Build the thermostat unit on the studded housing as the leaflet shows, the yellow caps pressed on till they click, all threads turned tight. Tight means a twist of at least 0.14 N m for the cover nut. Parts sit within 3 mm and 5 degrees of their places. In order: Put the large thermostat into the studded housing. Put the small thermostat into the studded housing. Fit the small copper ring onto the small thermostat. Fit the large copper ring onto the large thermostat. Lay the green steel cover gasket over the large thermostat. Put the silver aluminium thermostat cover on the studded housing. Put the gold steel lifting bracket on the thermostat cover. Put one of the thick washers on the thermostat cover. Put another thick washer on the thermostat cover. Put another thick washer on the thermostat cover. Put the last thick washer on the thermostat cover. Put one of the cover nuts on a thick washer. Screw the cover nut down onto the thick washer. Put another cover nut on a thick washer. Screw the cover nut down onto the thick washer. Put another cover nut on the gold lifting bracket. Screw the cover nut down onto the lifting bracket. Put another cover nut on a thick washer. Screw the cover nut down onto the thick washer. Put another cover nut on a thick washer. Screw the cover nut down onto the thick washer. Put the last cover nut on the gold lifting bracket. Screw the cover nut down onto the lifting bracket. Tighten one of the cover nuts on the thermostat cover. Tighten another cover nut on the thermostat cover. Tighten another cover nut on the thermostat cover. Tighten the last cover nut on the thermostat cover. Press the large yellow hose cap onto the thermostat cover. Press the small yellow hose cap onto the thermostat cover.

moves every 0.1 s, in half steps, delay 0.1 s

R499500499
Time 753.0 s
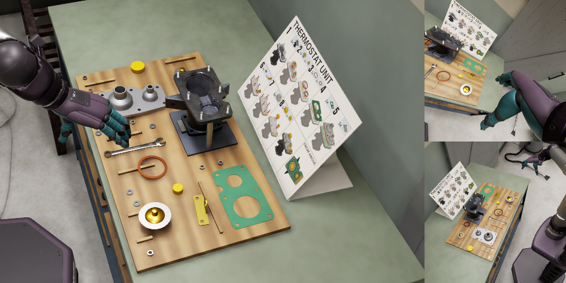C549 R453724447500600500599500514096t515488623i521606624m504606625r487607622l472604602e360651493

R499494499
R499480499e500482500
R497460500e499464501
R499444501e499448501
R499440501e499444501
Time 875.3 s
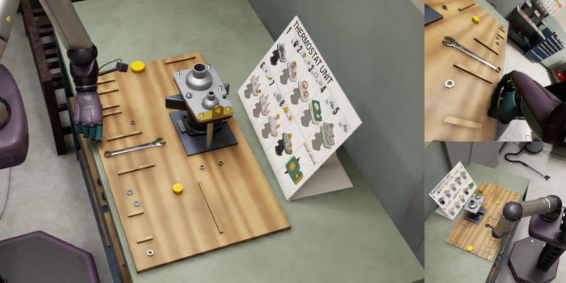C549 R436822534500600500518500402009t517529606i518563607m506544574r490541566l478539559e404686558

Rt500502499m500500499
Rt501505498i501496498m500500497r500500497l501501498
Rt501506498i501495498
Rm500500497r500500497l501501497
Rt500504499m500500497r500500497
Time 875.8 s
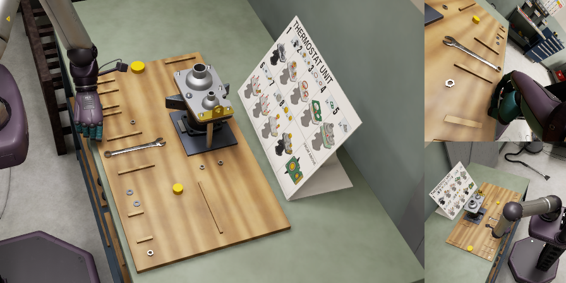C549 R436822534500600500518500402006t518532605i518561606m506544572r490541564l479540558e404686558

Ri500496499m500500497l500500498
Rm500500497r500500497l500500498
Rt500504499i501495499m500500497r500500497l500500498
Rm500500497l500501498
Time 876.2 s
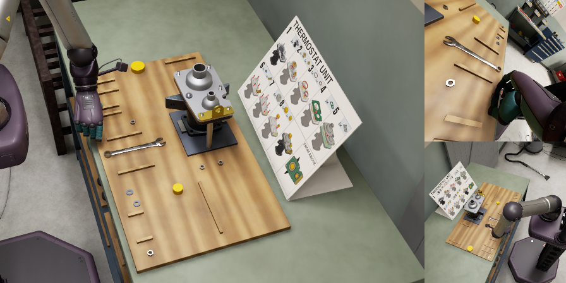C549 R436822534500600500518500402005t518533605i518561607m507544568r490541561l479540555e404686558

Rm500500497r500501497l500501498
hold
Rm500501498l500501498
Rm500501498r499501499
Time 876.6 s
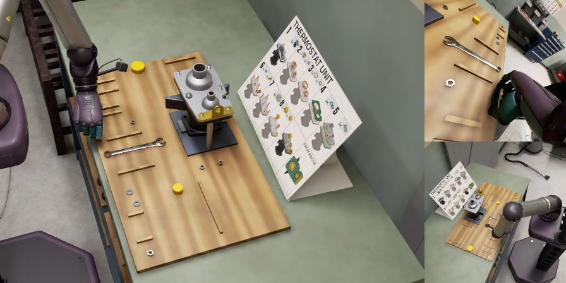C549 R436822534500600500518500402005t518533606i518561607m507545564r490542557l478542551e404686558

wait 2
R509482503
R521458506
R543432513t500505498i501494498r500501499
R563414518
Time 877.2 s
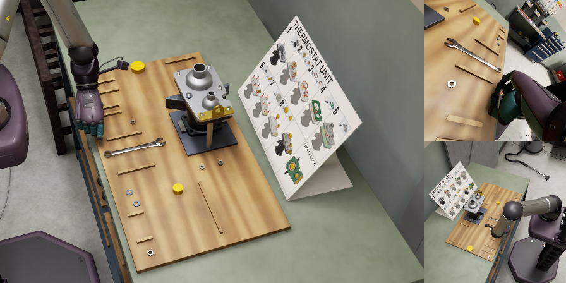C549 R437820535500600501518501402005t518533606i518560608m507545563r490542556l478542551e404684556

R583402526
R600390531
R610384535e530448445
R614382536e530456448
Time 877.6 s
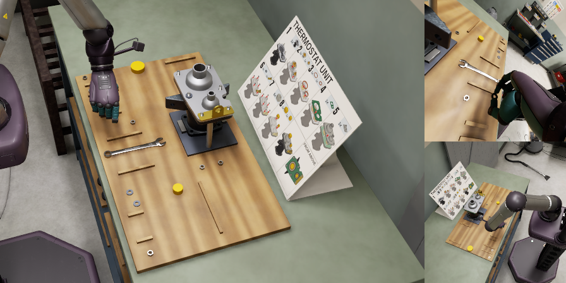C549 R450805539500600501518501402005t518533606i519560608m507545563r490543556l478542551e407674549

R614382536e531466455
R616384538e530478465
R616394538e536494476
R616414538
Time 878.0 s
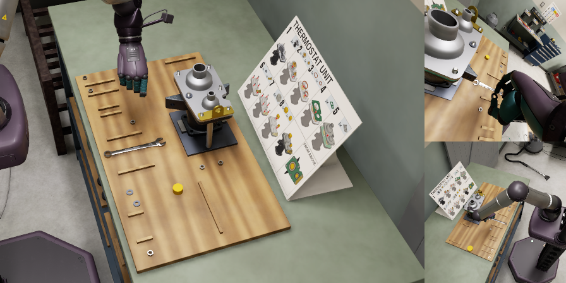C549 R469785545500600501518501402005t518533606i519560608m507545563r490543556l478542551e412667541

R606450534
R589484528
R557504518
R529506508
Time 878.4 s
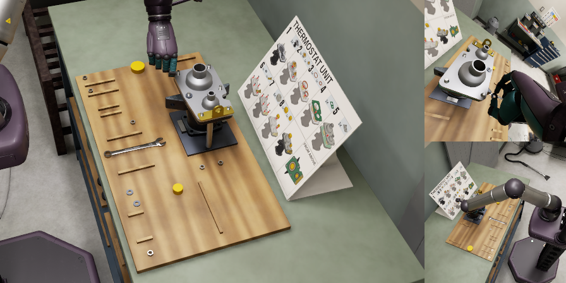C549 R487775551500600500518500402005t518533606i519560608m507545563r490543556l478542551e419670540

hold
hold
hold
R500502497
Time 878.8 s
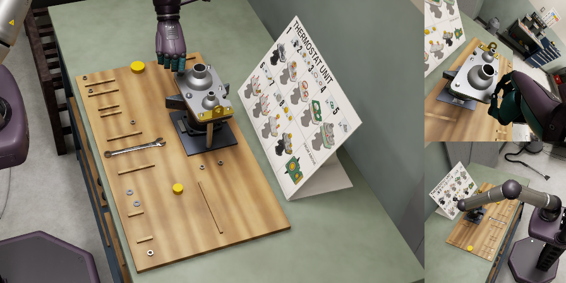C549 R490776553500600501518501402005t518533606i519560608m507545563r490543556l478542551e421673541

R501506499499500499500
R500508497
R499508499
R499508499500500500500
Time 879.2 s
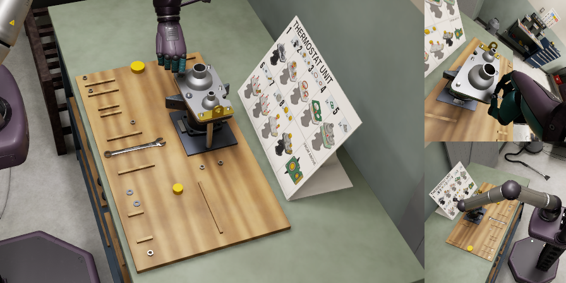C549 R491777553501600500518500402005t518533606i519560608m507545563r490543556l478542551e421674541

R499508499
R500510497
R500510497i501493496
R500510497
